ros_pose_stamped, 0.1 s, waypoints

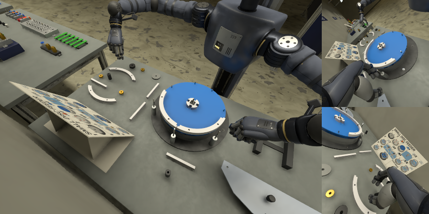R 527 -379 148, 0 1 -100, 64 77 0, 31, tips 15 24 124, 23 70 125, 7 70 125, -10 40 66, -21 39 59. L 441 350 173, 0 0 -100, -26 97 0, 32, tips 15 -23 124, 24 -70 125, 6 -70 125, -10 -40 66, -22 -40 59. Base. Camera 812 346 641, -38 -47 -80, -79 61 1
right_pose: {position: {x: 0.5266, y: -0.3787, z: 0.1478}, orientation: {x: -0.341, y: -0.940, z: -0.003, w: 0.001}}
right_gripper: {position: 0.0312}
right_thumb: {thumb_x: 0.0150, thumb_y: 0.0238, thumb_z: 0.1239}
right_index: {index_x: 0.0234, index_y: 0.0701, index_z: 0.1255}
right_middle: {middle_x: 0.0066, middle_y: 0.0700, middle_z: 0.1248}
right_ring: {ring_x: -0.0098, ring_y: 0.0401, ring_z: 0.0658}
right_little: {little_x: -0.0210, little_y: 0.0394, little_z: 0.0594}
left_pose: {position: {x: 0.4406, y: 0.3502, z: 0.1726}, orientation: {x: 0.130, y: -0.992, z: 0.001, w: 0.001}}
left_gripper: {position: 0.0316}
left_thumb: {thumb_x: 0.0148, thumb_y: -0.0233, thumb_z: 0.1240}
left_index: {index_x: 0.0240, index_y: -0.0698, index_z: 0.1250}
left_middle: {middle_x: 0.0063, middle_y: -0.0701, middle_z: 0.1251}
left_ring: {ring_x: -0.0098, ring_y: -0.0404, ring_z: 0.0662}
left_little: {little_x: -0.0217, little_y: -0.0395, little_z: 0.0593}
base: {forward: 0.0000, left: 0.0000, turn_left: 0.000}

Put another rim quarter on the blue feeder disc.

right_pose: {position: {x: 0.5252, y: -0.3992, z: 0.1156}, orientation: {x: -0.413, y: -0.911, z: -0.003, w: 0.001}}
right_gripper: {position: 0.0307}
right_thumb: {thumb_x: 0.0152, thumb_y: 0.0242, thumb_z: 0.1239}
right_ring: {ring_x: -0.0098, ring_y: 0.0402, ring_z: 0.0652}
right_little: {little_x: -0.0217, little_y: 0.0394, little_z: 0.0596}
left_pose: {position: {x: 0.4406, y: 0.3494, z: 0.1724}, orientation: {x: 0.127, y: -0.992, z: 0.002, w: -0.003}}
left_gripper: {position: 0.0317}
left_thumb: {thumb_x: 0.0150, thumb_y: -0.0239, thumb_z: 0.1240}
left_index: {index_x: 0.0239, index_y: -0.0692, index_z: 0.1250}
left_middle: {middle_x: 0.0062, middle_y: -0.0688, middle_z: 0.1255}
left_ring: {ring_x: -0.0098, ring_y: -0.0404, ring_z: 0.0663}
left_little: {little_x: -0.0215, little_y: -0.0395, little_z: 0.0593}
